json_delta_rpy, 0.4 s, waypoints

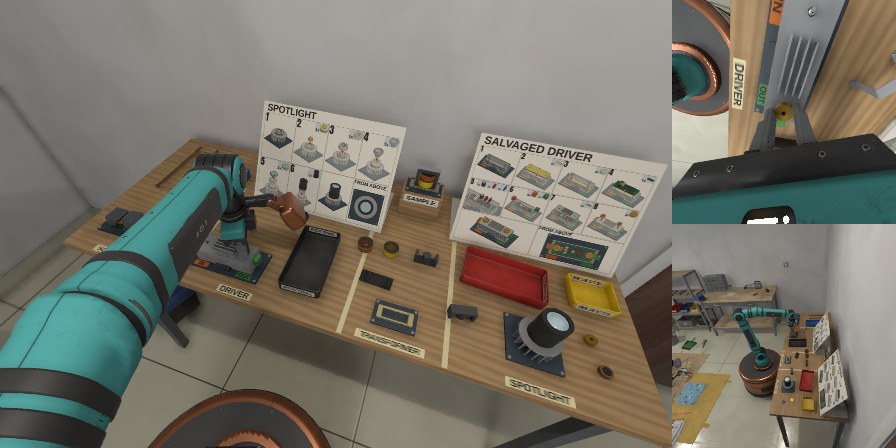R 410 267 77, 1 0 -100, 69 73 0, 24. Base. Camera 158 -193 674, 56 40 -73, 60 -80 2

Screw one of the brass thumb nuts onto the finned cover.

{"arm": {"position": {"x": -0.4, "y": 0.8, "z": -0.9}, "rotation": {"roll": 0.2, "pitch": 0.2, "yaw": -58.3}, "grip": 0.00}, "base": {"forward": 0.0, "left": 0.1, "turn_left": 0.0}}
